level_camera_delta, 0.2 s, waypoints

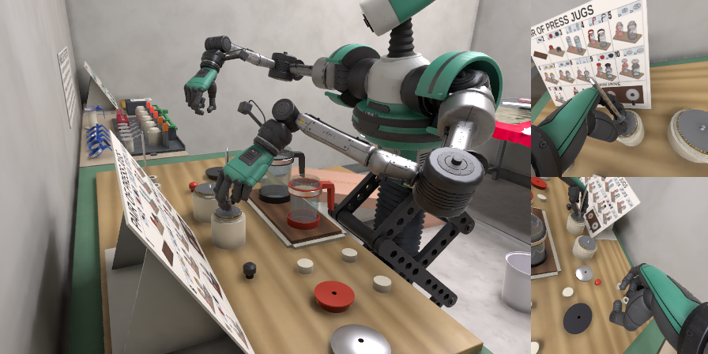R -177 242 1133, 1 100 0, -45 0 -89, 11, tips 17 28 106, 17 66 108, 7 43 74, -10 40 66, -22 39 60. L -75 350 759, -25 95 19, 63 0 78, 8, tips 15 -36 124, 23 -58 124, 7 -59 124, -10 -43 56, -22 -42 51. Base. Camera 466, 0 36 93, 100 -1 0

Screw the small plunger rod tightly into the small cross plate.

R499500500500500500501i500501500m500500499r500500500l500500500 L500503499500598499492t502479492i498509496m499510495r500500500l500500500 B500500500
